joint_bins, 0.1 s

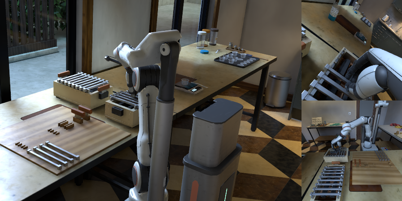R joints 41 17 81 -52 69 41, 501 -505 125, 0 -3 -100, 1 -100 3, 5, tips 21 53 176, 34 80 178, 9 79 178, -15 61 79, -31 60 72. Torso joints 237. Base. Camera -575 1061 867, 49 -79 -38, -83 -55 8

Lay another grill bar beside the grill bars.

128 129 127 128 128 128 0 128 123 129 128 131 129 128 131 130 128 128 128 128 128 128 128 128 128 128
